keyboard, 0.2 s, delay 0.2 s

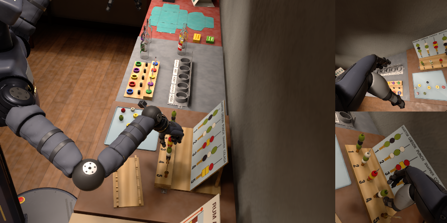R 92 964 967, 0 100 0, 85 0 53, 33, tips 15 23 124, 24 71 125, 6 71 125, -10 41 62, -21 39 56. L -121 524 1229, 0 100 0, -94 0 -33, 96, tips 15 12 123, 21 -106 124, 4 -106 125, -13 -107 122, -28 -104 102. Base. Camera 1977, 6 64 77, 100 -9 0

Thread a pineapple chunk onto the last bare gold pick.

R> a29 f14 w27 ring 0 0 2
